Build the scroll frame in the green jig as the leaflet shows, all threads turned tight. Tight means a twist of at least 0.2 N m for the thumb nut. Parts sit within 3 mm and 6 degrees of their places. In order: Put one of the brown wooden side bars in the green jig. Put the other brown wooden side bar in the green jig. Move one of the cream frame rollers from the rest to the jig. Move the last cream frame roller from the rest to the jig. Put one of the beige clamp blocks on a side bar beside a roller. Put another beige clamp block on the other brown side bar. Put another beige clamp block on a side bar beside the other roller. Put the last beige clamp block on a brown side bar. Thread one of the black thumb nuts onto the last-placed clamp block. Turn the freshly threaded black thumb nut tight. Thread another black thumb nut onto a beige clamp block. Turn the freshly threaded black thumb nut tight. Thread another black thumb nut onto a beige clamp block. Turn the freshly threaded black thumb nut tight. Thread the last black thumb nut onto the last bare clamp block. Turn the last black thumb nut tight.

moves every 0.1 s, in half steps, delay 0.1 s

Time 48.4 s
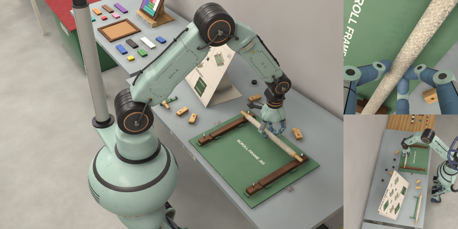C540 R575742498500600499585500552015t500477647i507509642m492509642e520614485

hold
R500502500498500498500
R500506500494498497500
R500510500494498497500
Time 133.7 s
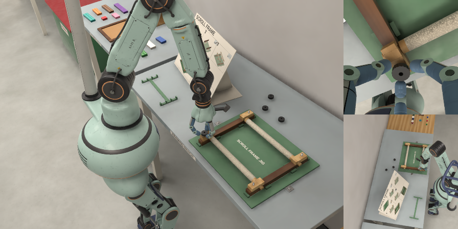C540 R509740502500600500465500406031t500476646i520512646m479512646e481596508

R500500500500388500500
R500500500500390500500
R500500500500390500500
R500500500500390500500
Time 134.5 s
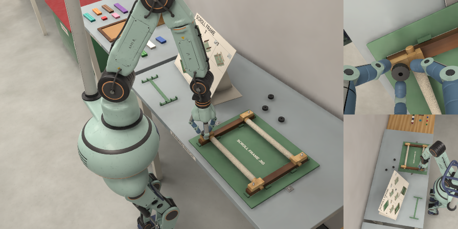C540 R509740502500600500596500472032t500476646i521512646m479512646e481596508

R500500500498388500500
R500500500498388500500
R500500500500388500500
R500500500500390500500
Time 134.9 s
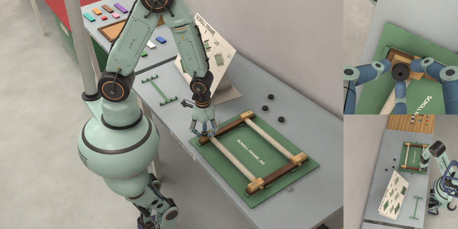C540 R509740502500600500586500552032t500476646i521512646m479512646e481596509

R500500500500388500500
R500500500498390500500
R500500500498390500500
R500500500500390500500
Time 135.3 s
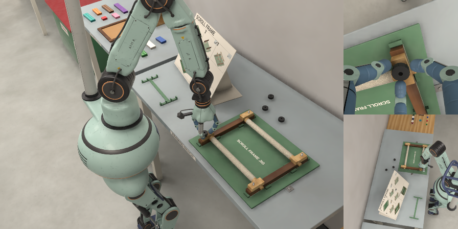C540 R509740502501600500520500598032t500476646i521512646m479512646e481596508

R500500500500390500500
R500500500500388500500
R500500500498390500500t500503499i496497499m504498499
R500500500498398500500t500499500i501500500m500501500
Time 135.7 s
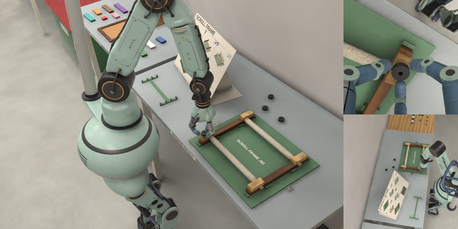C540 R509740502501600500442500581032t500476646i521512646m479512646e481596508

R500500500500436500500t500504499i495497498m505497498
R500500500500476500500t500498501i501501501m499501501
Rt500503499i495497498m505497498
Rt500503501i499499501m501499501
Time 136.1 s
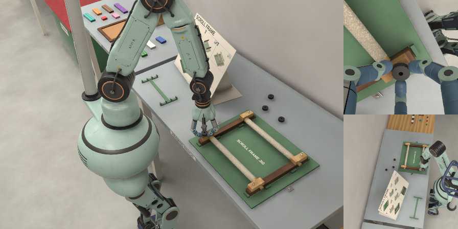C540 R509740502501600500415500552027t500477646i518511646m482511646e481596508

Ri497499501m502499501
Rt500503501i502502501m499501502
Rt500501499i498499499m501499499
Rt500504498i494496497m506497497
Rt500503498i494496497m505497497
R500500500500508500500t500504498m505497497
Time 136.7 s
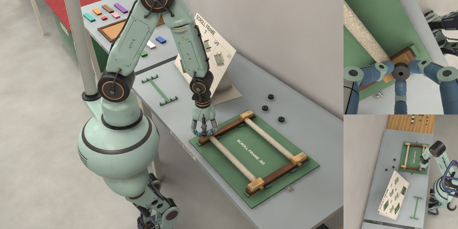C540 R509740502501600500415501553022t500481646i517510646m483510646e481596509

R500500500500546500500t500505498i493496497m506496497
R500500500500588500500t500506497i492496496m507496496
R500500500500606500500i491496496m507495497
R500500500502610500500t500507497i490495495m509494496
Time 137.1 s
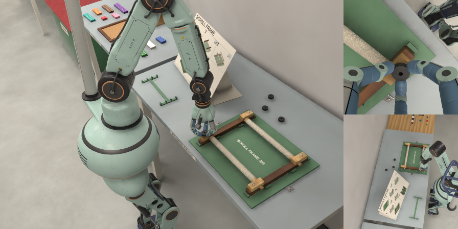C540 R509740502501600500437501578021t500481646i516509645m484509645e481596509

R500500500502612500500t500508496i489494494m510493495
R500500500500612500500t500509496i488494494m511493494
R500500500500612500500
R500498500500610500500i488494494
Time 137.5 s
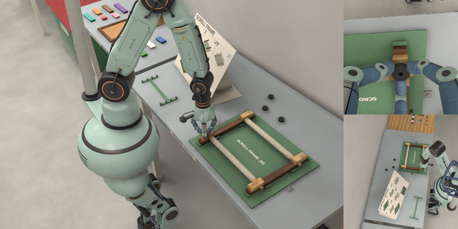C540 R509740502500600500514500599020t500482645i516509645m485509645e481596509

R500498500500612500500
R500500500500612500500
R500500500502612500500
R500500500502610500500
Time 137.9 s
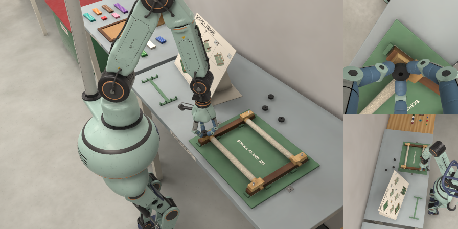C540 R509740502500600500583500556020t500482645i516509645m485509645e481596509

R500500500500610500500
R500500500500612500500
R500498500500612500500
R500498500500612500500
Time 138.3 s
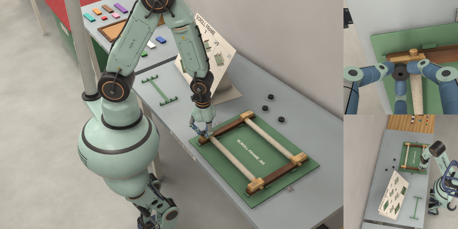C540 R509740502500600500598500478020t500482645i516509645m485509645e481596508

R500500500500612498500
R500500500500610498500
R502500500500612500500
R502500500500612500500
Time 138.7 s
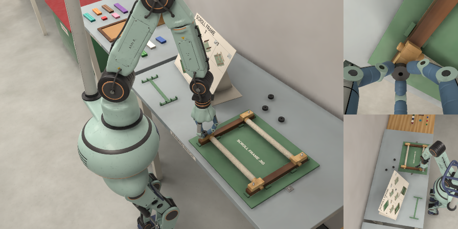C540 R509740502500600500550500413020t500482645i516509645m485509645e481596508

R500500500500612500500m510492494
R500498500500612500500
R502500500500610500500
R500500500500610498500
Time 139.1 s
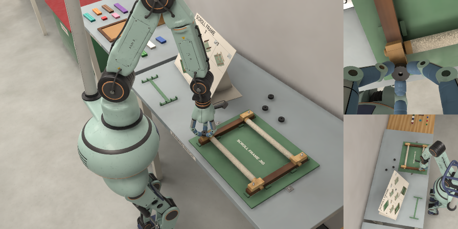C540 R509740502500600500469500405020t500482645i516509645m484508645e481596509

R500500500500610498500
R500500500500610500500
R502500500500612500500
R502498500500604500500
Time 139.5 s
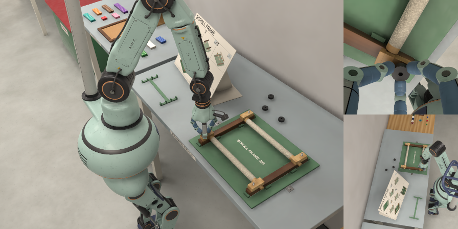C540 R509740502500600500409500459020t500482645i515509645m484508645e481596508

R500498500500566500500
hold
R500500500500504500500
hold
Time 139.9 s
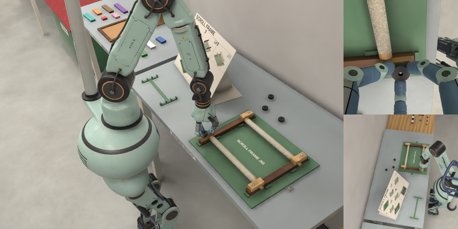C540 R509740502500600500400500507020t500482645i515509645m484508645e481596509

Rt500506498i491494496m508495496
Rt500502499i497498499m503498499
R500500500500492500500t500499500i501501500m499501500
R500500500500456500500t500497500i502502500m497501500
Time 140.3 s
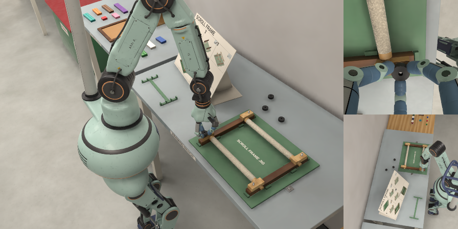C540 R509740502500600500400500507021t500481646i516509646m484509645e481596508

R500500500500418500500
R500500500500400500500m499501500
R500500500500396500500
R500500500500396500500t500499500i502500500m499501500
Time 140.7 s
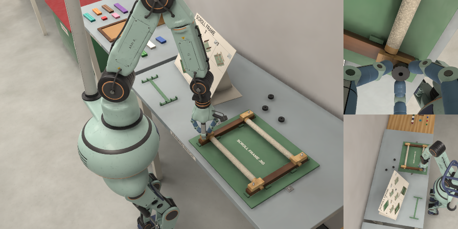C540 R509740502500600500414500449026t500478646i518511646m481510645e481596508

R500500500500396500500t500498501m498502501
R500500500500396500500i503501501
R500500500500396500500t500498501
R500500500500398500500
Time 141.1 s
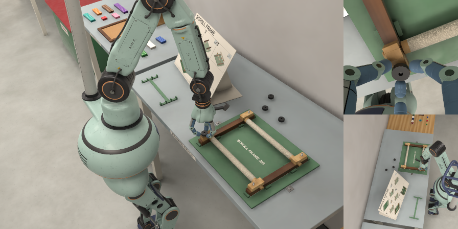C540 R509740502500600500474500403030t500477646i520512646m480511646e481596508

R500500500500398500500m499501500
R500500500500396500500
R500500500500396500500
R500500500498396500500
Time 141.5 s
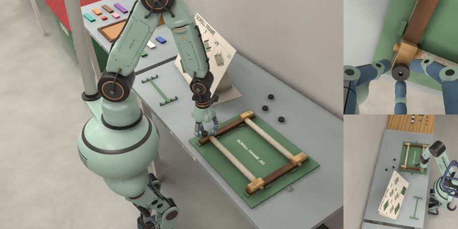C540 R509740502500600500548500412032t500476647i521512646m479512646e481596508

R500500500498396500500
R502500502500396500500
R502500500500396500500
R500500500500396500500
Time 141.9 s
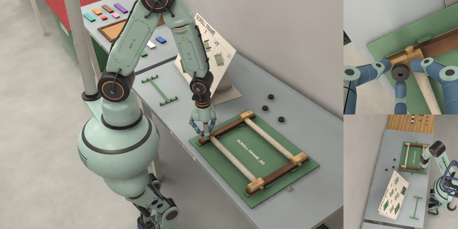C540 R509740502501600500596499471032t500476647i521512646m479512646e481596509

R498500500500394502500
R500500500500396502500
R500500500500394500500
R500500500500398500500
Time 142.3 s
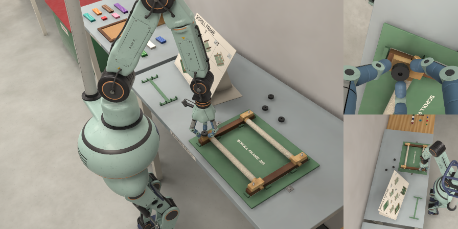C540 R509740502500600500588500547032t500476647i521512646m479512646e481596508

R500500500498398500500
R500500500498396500500
R500500500500394500500
R500500500500396500500
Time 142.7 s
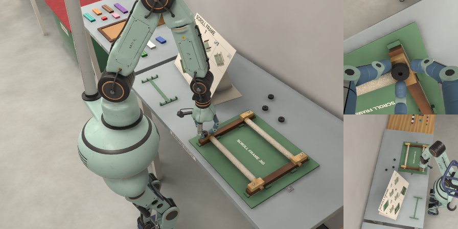C540 R509740502500600500530500596032t500476647i521512646m479512646e481596509

R500500500500398500500
R500500500500398500500
R500500500500396500500t500501500
R500502500498396500500t500504499i496497499m504498499
